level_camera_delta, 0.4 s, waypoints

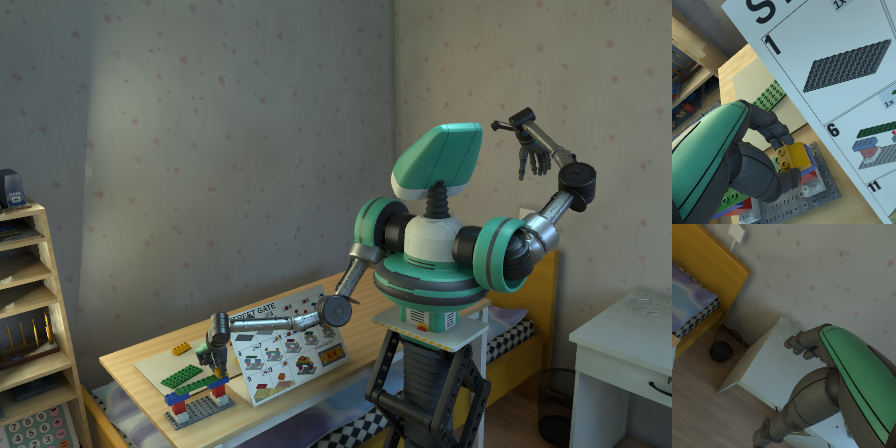R 640 370 1806, 0 100 0, 70 0 72, 96, tips 15 -12 123, 21 106 124, 4 106 125, -13 107 122, -28 104 102. L -394 864 1459, 6 100 4, 63 0 -78, 26, tips 15 -27 124, 23 -68 125, 7 -68 125, -10 -43 56, -22 -42 51. Base. Camera 971, -1 27 96, 100 4 0

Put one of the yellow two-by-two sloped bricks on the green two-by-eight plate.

R499500500 L500507500500500500485t504472489i499513496m498513495r500500500l500500500 B500500500
